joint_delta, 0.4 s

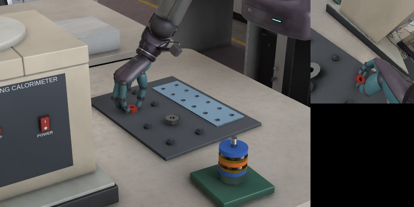R joints -21 68 -36 111 -38 -43 52, 527 -47 25, 0 0 -100, 100 7 0, 25, tips 15 27 124, 24 66 125, 6 67 125, -10 40 63, -21 39 57. Torso joints 727. Base. Camera 1063 1104 631, -42 -80 -43, -88 47 -1

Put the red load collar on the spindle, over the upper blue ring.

R499475496511482508506485t501511498i499494499m500496498r500500495l500500496 B500500500
